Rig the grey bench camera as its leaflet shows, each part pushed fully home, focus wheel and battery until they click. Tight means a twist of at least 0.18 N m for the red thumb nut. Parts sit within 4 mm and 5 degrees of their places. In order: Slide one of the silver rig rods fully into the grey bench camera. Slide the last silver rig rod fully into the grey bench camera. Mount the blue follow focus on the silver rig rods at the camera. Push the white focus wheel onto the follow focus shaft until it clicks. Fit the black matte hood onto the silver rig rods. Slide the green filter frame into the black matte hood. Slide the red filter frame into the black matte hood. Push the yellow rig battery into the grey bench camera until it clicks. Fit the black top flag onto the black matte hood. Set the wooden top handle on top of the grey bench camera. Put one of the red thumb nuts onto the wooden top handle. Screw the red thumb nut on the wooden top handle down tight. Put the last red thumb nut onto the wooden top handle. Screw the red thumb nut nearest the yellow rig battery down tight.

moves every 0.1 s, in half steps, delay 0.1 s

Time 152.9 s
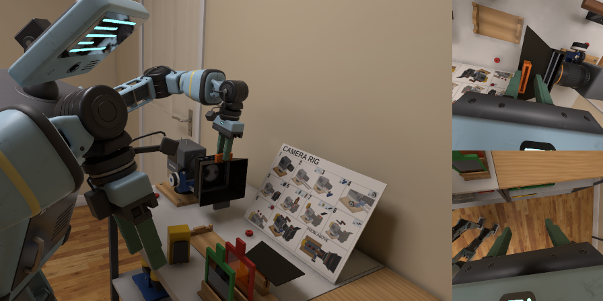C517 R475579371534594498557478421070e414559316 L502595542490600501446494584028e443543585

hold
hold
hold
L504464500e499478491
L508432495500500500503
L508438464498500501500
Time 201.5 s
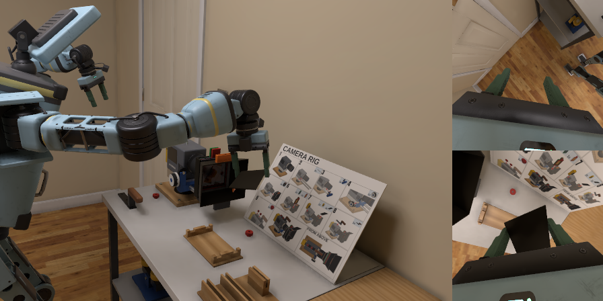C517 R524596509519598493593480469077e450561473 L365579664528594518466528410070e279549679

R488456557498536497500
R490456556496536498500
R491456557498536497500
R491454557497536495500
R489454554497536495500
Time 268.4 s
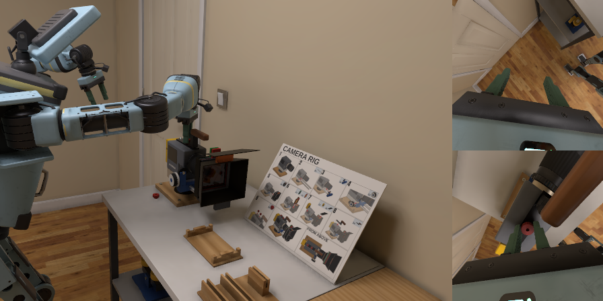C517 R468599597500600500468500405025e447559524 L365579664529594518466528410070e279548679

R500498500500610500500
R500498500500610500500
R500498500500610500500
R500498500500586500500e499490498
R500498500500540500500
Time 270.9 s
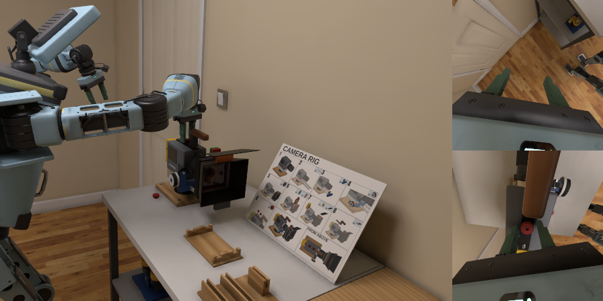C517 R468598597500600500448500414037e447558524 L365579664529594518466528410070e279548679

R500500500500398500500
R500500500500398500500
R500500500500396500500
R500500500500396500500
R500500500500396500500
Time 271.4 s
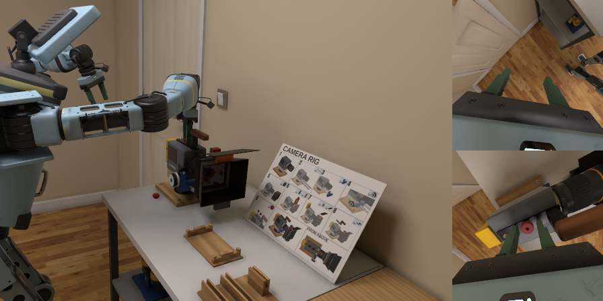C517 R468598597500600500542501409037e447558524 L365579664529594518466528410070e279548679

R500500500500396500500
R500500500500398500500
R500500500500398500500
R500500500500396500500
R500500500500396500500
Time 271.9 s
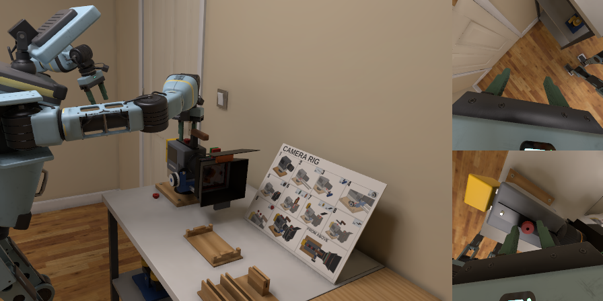C517 R468598597500600500599500485037e447558524 L365579664529594518466528410070e279548679

R500500500500396500500
R500500500500396500500
R500500500500398500500
R500500500500398500500
R500500500500420500500
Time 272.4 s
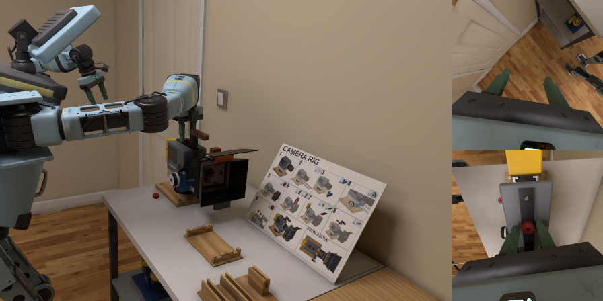C517 R468598597500600500568500574037e447558524 L365579664529594518466528410070e279548679

R500500500498460501500
hold
hold
hold
hold
hold
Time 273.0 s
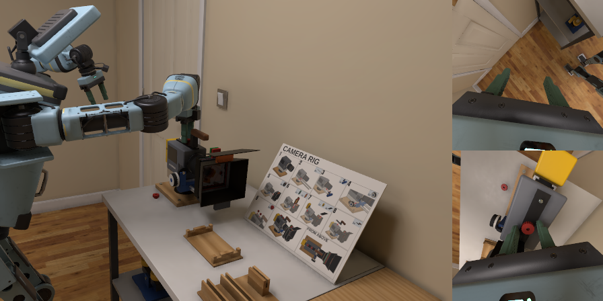C517 R468598597500600500536500593037e447558524 L365579664529594518466528410070e279548679

R500502500
hold
hold
hold
R500500500500500500463
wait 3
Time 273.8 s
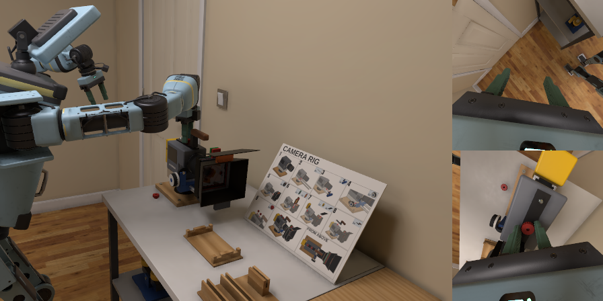C517 R468598597500600500536500593026e447559524 L365579664529594518466528410070e279548679

hold
hold
R499500498500522500500
R499500498500562500500
R499500498500590500500
R499500498500598500500
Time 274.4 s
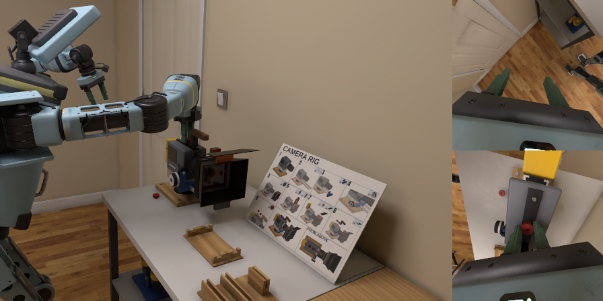C517 R468598597500600500562500578025e447559524 L365579664529594518466528410070e279548679

R499500498500600500500
R499500498500600500500
R499500498500600500500
R499500498499600498500
R499498498499600498500
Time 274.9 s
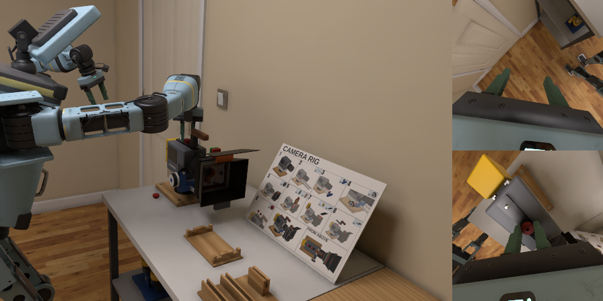C517 R468598597499600500600501496025e447559524 L366579664529594518466528410070e279548679

R499498498499600498500
R499498498499600498500
R499498498499600498500
R499498498499600498500
R499498498499600498500
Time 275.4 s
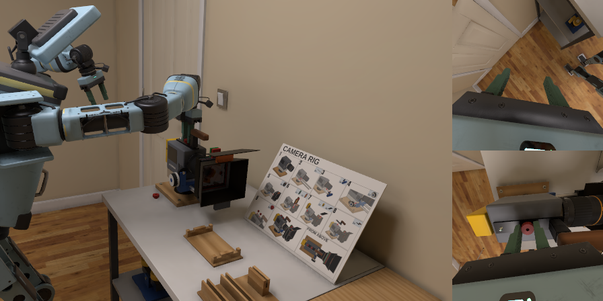C517 R468598597499600500557501418025e447559524 L366579664529594518466528410070e279548679

R499498498500602500500
R500498500500602500500
R502500499500600500500e500492500
R502500499500602500500
R502500499500580500500
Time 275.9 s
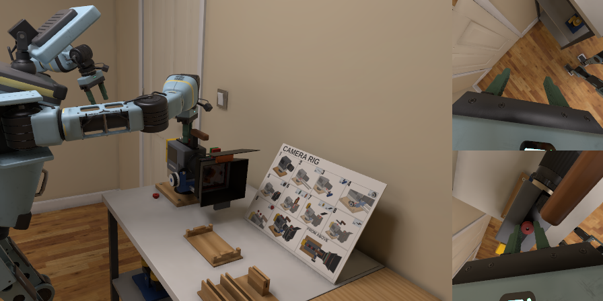C517 R468598597500600501468501405026e447558524 L365579664529594518466528410070e279548679

R499500498498540501500
R499500498
hold
hold
R499500498500518500500
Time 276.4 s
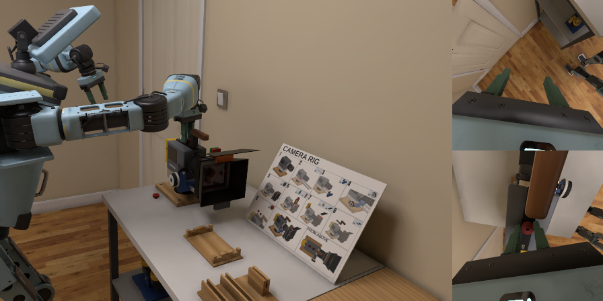C517 R468598597500600500444500417024e447558524 L365579664529594518466528410070e279548679

R499500498500532500500
R501500497500526500500
R501500497
hold
hold
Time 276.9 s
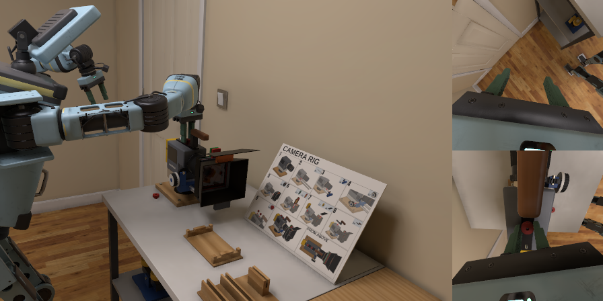C517 R468598597500600501433500426025e447558524 L365579664529594518466528410070e279548679

R501500497498504501512
hold
hold
hold
hold
hold
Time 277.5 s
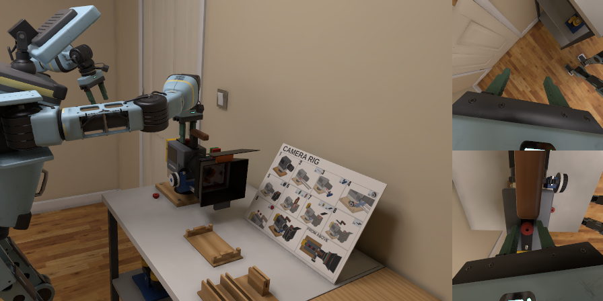C517 R468598597499600500431500427037e447558524 L365579664529594518466528410070e279548679

hold
R500468500
R497440499500498500500
R478444490501492497500
R457472477499484498503e509482469
R444506467500478500500e516498454
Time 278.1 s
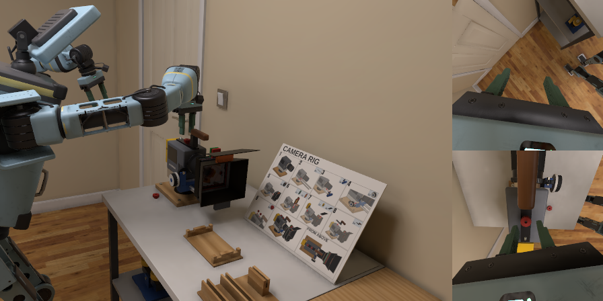C517 R466589596500600500433500426037e447553523 L365579664529594518466528410070e279548679

R437536464501474502500e519516448
R435554463499472503500
R434560466498472501503
R439562470500472500500
R445562473501466502500
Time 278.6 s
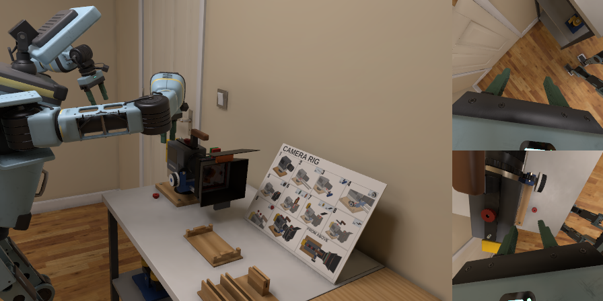C517 R449598587500600500453500412043e451557511 L365579664529594518466528410070e279549679

R466540483499438503500
R490512495498408501500
R498500501498394501500
R498500501500392500500
R500500500501392502500
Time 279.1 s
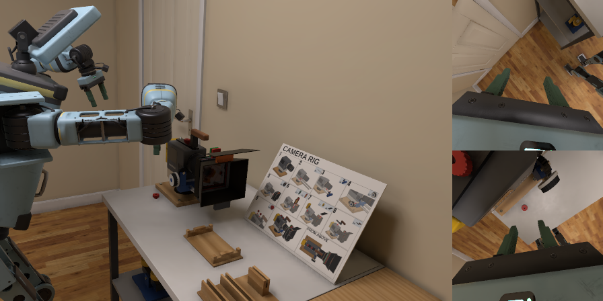C517 R442607583500600500518500402043e452563508 L365579664529594518466528410070e279549679

R502500499500392500500
R500500500500392500500
R498500501500390500500
R500500500500390500500e500498500
R500500500500392500500
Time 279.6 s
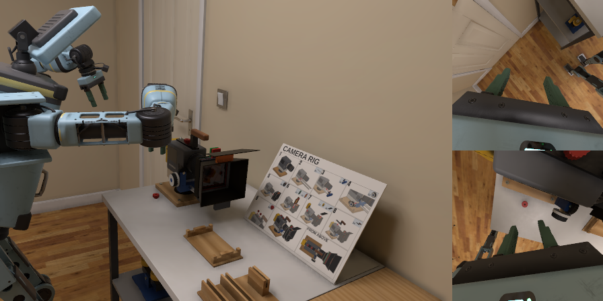C517 R442607583500600500594500465043e452565508 L365579664529594518466528410070e279549679

R500500500500392500500
R500500500500390500500
R500500500500390500500
R500500500498390501500
R500500500498392501500
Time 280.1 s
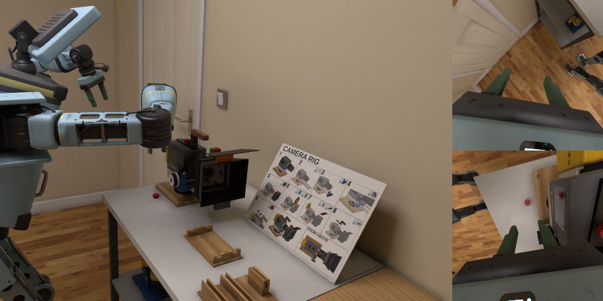C517 R442607583500600500578500563043e452565508 L365579664529594518466528410070e279549679

R500500500501392502500
R500500500501390502500e501498497
R497506499500396500500
R481538493500424500500
R467576488500454500503
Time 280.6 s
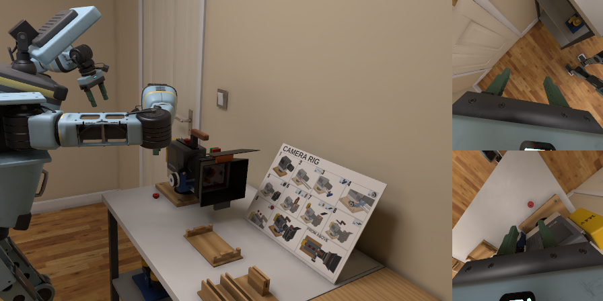C517 R442607583500600500488500599043e452566508 L365579664529594518466528410070e279549679

R469594491500466500500
R481598500500468500500
R506594513500470500500
R528584525500474500500
R528558523500482500500
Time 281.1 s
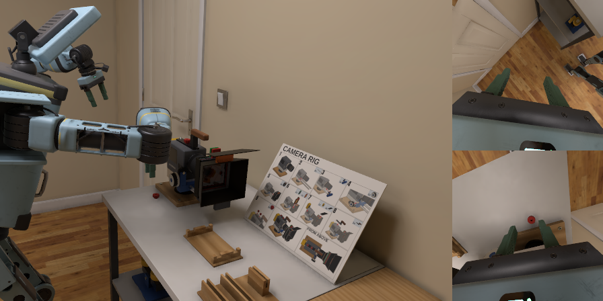C517 R437631583500600500453500588046e452578507 L365579664529594518466528410070e279549679

R517530513500492500500
R508508505502498499500
hold
hold
R500500500500500500500
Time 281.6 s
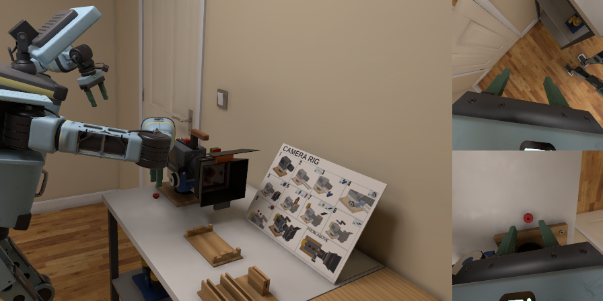C517 R441639586500600500445500584046e451582510 L365579664529594518466528410070e279549679

hold
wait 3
R499524503
R499548503
R498558501
R501552502
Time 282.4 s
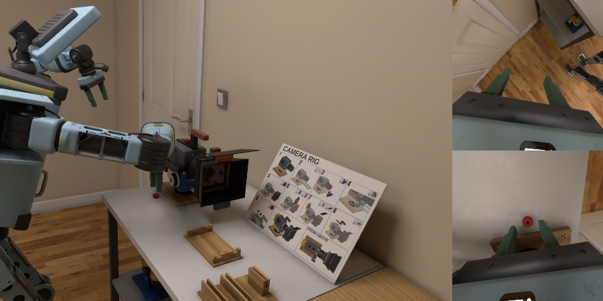C517 R441646586500600500445500584046e450584510 L365579664528594518466528410070e279549679

R500538500
R500520500
R500508500
hold
hold
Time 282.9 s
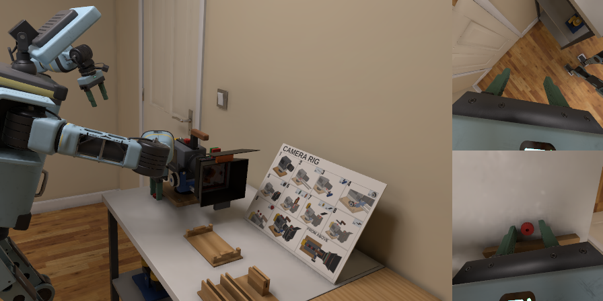C517 R441653586500600500446500584046e449588511 L365579664529594518466528410070e279549679

R500500500500500500460
R500500500500500500460
R500500500500500500463
hold
hold
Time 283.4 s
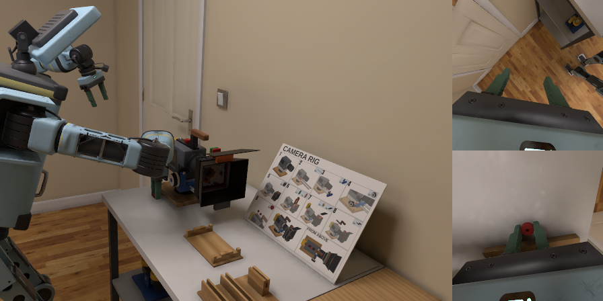C517 R441653586500600500446500584024e449588511 L365579664529594518466528410070e279549679

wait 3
R499462498500498500500
R495424496500496500500
R489406493500492500500
R479404489500488500500
R478402490500486500500
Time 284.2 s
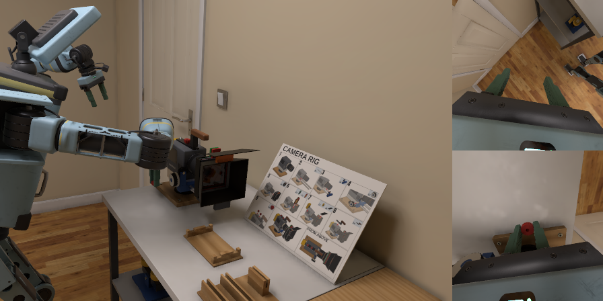C517 R439637585500600500442500581024e451582509 L365579664529594518466528410070e279549679

R478402490498486501500e504444500
R480402491498486501500
R482402494498486501500
R483404496498486501500
R486398500500486500500
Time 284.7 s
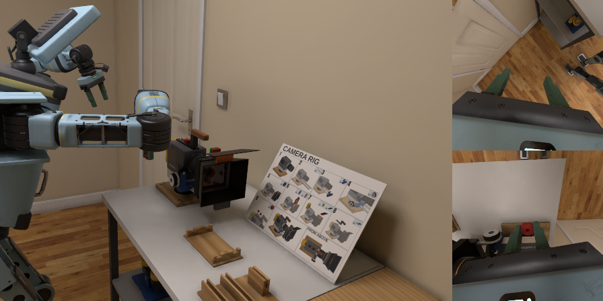C517 R433610583500600500431500572024e452568509 L365579664528594518466528410070e279548679

R490400504500486500500e492424510
R497402511498484501500e486406511
R512406523498484501500e479412520
R527416535500486500500e474420526
R546444551500484500500e474450542
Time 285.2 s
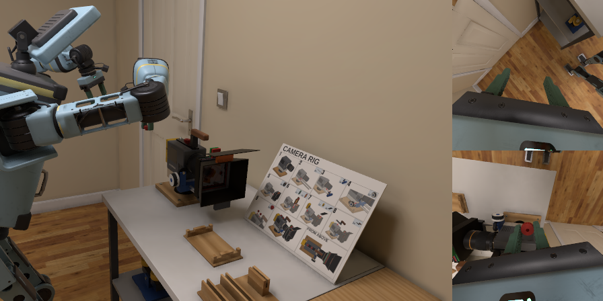C517 R433583587500600500421500562024e449548512 L365579664528594518466528410070e279549679

R565476563502484499500e479484553
R576506566502486499500
R580522561501486497500
R580536556499488498500
R576544550502490499500
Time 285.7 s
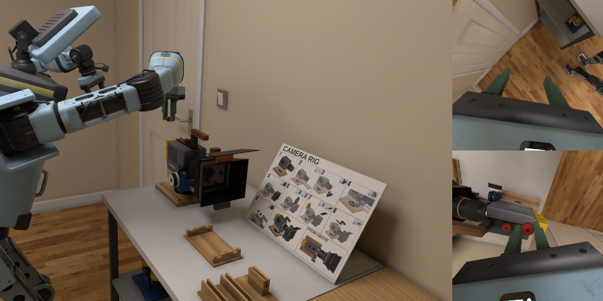C517 R452580603499600500413500550024e443543527 L366579664528594518466528410070e279549679

R551556532502494499500
R523564514
R509550504
R503524501
hold
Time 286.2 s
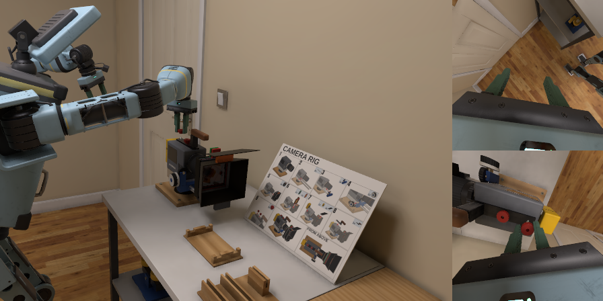C517 R461593609500600500412500547024e441551535 L366579664529594518466528410070e279549679

R500502500500498500500
R500502500
hold
hold
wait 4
R500504500
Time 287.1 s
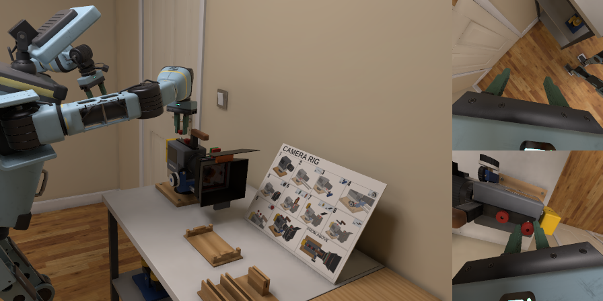C517 R461594609500600500411500546024e441551535 L365579664529594518466528410070e279549679

R498508501
R498512501
R500514500
R502514499
R500510500
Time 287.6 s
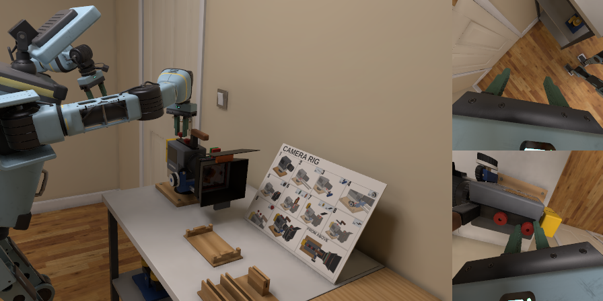C517 R461597609500600500411500546024e441552535 L365579664529594518466528410070e279549679

R500506500
hold
hold
R500498500500502500500
hold
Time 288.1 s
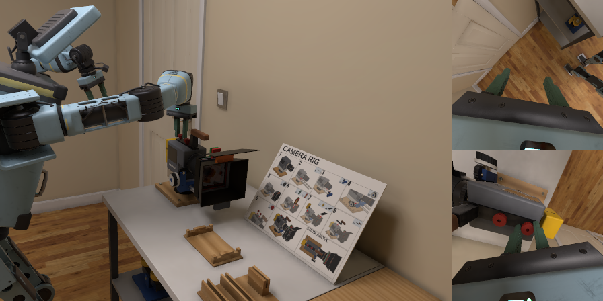C517 R461598609500600500411500546024e442553535 L365579664529594518466528410070e279549679

hold
R500502500
R500504500
hold
hold
R502502499500544500500
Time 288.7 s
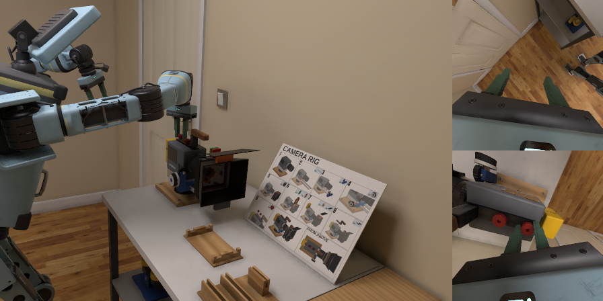C517 R461598609500600500412500547024e442553535 L365579664529594518466528410070e279549679

R502502499500590500500
R502502499500608500500
R500502500499608498500
R500502500499610498500
R500502500500608500500
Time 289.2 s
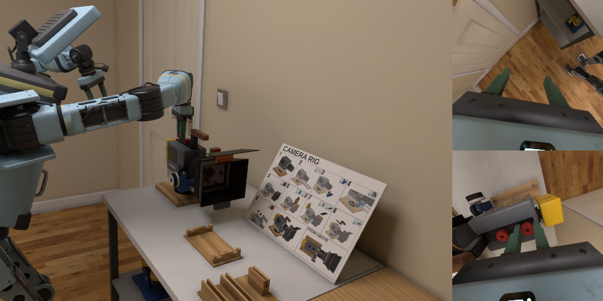C517 R461598609500600500467500594024e442553535 L365579664529594518466528410070e279549679

R502502499500608500500e499490498
R502500499500610500500
R502500499499610498500
R500500500499608498500
R500500500500608500500
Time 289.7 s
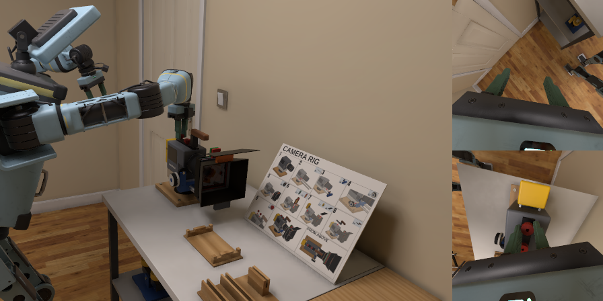C517 R461598609500600500564500577024e441551534 L365579664529594518466528410070e279549679

R500500500500608500500
R502500499499608498500
R502500499499610498500
R502500499500610500500
R502500499499610498500
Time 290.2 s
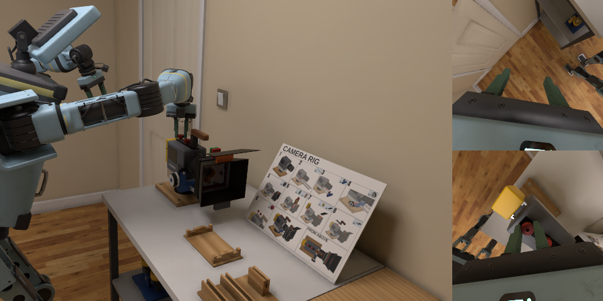C517 R461598609500600500599500486024e441550534 L365579664529594518466528410070e279549679

R502500499499608498500e496486498
R502500499499608498500
R502500499499610498500
R502500499499608498500
R502500499499608498500
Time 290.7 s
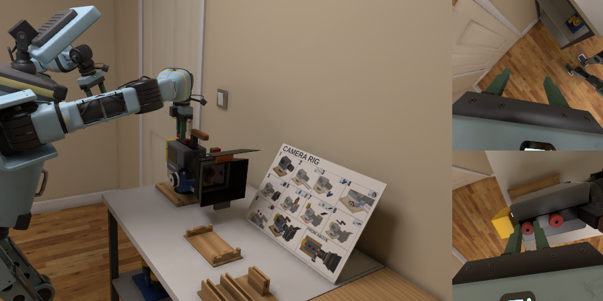C517 R461598609499600500539501408024e441548534 L365579664529594518466528410070e279549679

R502500499499610498500
R502500499499610498500
R501500497499608498500
R501500497499608498500
R501500497500608500500
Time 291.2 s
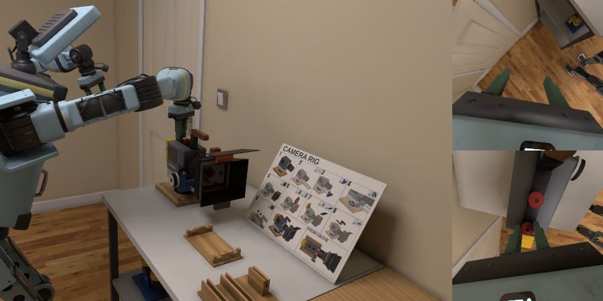C517 R461598609500600501441501419024e440546534 L365579664529594518466528410070e279549679

R501500497500608500500e494482501
R501500497497602499500
R501500497497564499500
hold
R501500497500504500500
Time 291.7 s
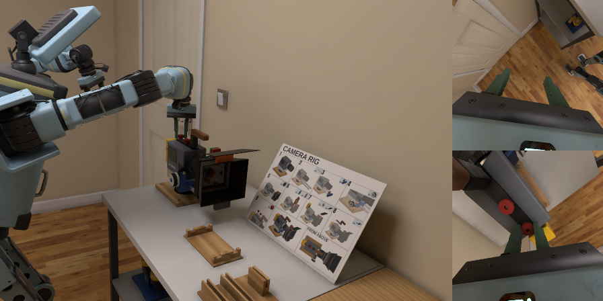C517 R461598609500600500400500495024e439543535 L365579664529594518466528410070e279549679

hold
hold
R501500497499498498513
hold
hold
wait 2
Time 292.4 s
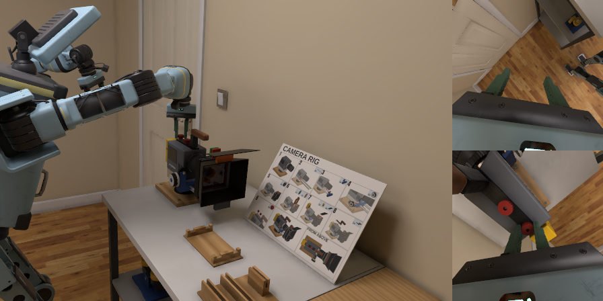C517 R461598609500600500400500497024e439542535 L365579664529594518466528410070e279549679

hold
R498500501500492500500
R498500501500454500500
R500500500500412500500
R500500500498394501500
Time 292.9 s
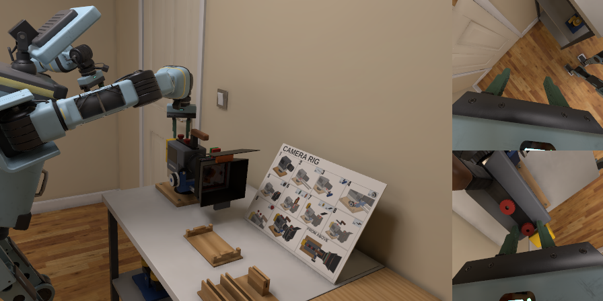C517 R461598608500600500402500482037e439543534 L365579664529594518466528410070e279549679

R500500500498392501500
R501502502500390500500
R501500502501390502500
R500500500500392500500
R500500500500392500500
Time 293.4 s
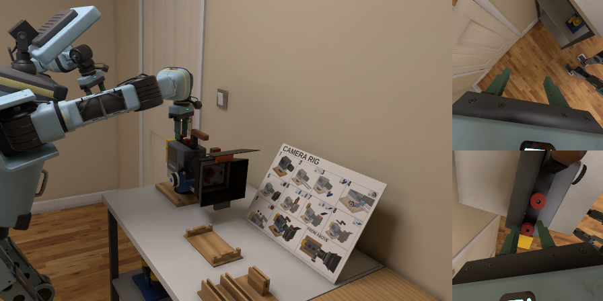C517 R461598609500600500464500407037e440546534 L365579664529594518466528410070e279549679

R500500500500392500500
R500500500500390500500
R500500500500390500500
R500500500500390500500
R500500500500390500500
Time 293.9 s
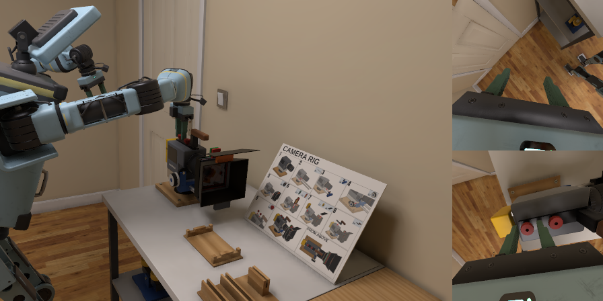C517 R461598609500600500562500421037e441548534 L365579664529594518466528410070e279549679

R500500500500392500500
R500500500500392500500
R500500500498392501500
R500502500498390501500e498500504
R498500501500390500500
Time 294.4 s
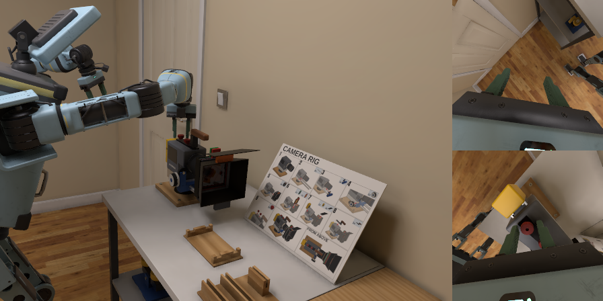C517 R461598608500600500599500513037e441551534 L365579664529594518466528410070e279549679

R500498500500392500500
R500502500500392500500
R500500500500390500500
R500500500500390500500
R500500500498392501500
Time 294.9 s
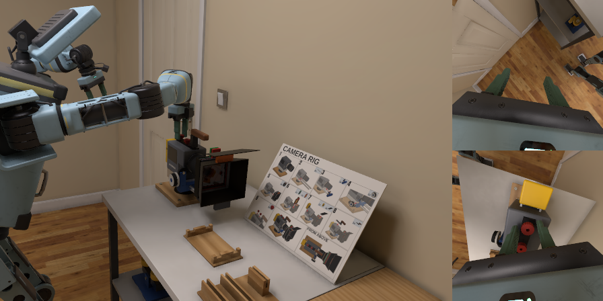C517 R461598609500600500540500592037e442551534 L365579664529594518466528410070e279549679

R500500500498392501500
R500500500500390500500
R500500500500390500500
R500500500500392500500
R498500501500398500500
